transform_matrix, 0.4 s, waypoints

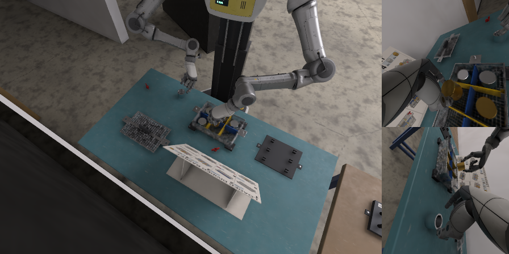R 382 -149 912, 42 -37 -83, 66 75 0, 38, tips 12 13 134, 16 89 136, 7 47 80, -11 43 71. L 568 112 955, 1 -1 -100, -58 82 -1, 22, tips 14 -23 134, 16 -74 135, 7 -48 68, -11 -47 60. Base. Camera 1093 223 1843, -44 -22 -87, -39 92 -3
right matrix: -0.617 0.665 0.422 0.382 0.551 0.747 -0.372 -0.149 -0.562 0.003 -0.827 0.912; gripper: 0.038; thumb: 0.012 0.013 0.134; index: 0.016 0.089 0.136; middle: 0.007 0.047 0.080; ring: -0.011 0.043 0.071
left matrix: -0.817 -0.576 0.006 0.568 -0.576 0.817 -0.008 0.112 0.000 -0.010 -1.000 0.955; gripper: 0.022; thumb: 0.014 -0.023 0.134; index: 0.016 -0.074 0.135; middle: 0.007 -0.048 0.068; ring: -0.011 -0.047 0.060
base: 0.000 0.000 0.000

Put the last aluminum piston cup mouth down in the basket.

right matrix: -0.618 0.666 0.418 0.384 0.553 0.746 -0.371 -0.153 -0.559 0.002 -0.829 0.907; thumb: 0.013 0.013 0.134; index: 0.017 0.089 0.136
left matrix: -0.817 -0.576 0.002 0.567 -0.576 0.817 0.000 0.111 -0.002 -0.001 -1.000 0.948; gripper: 0.007; thumb: 0.022 -0.057 0.123; index: 0.021 -0.042 0.123
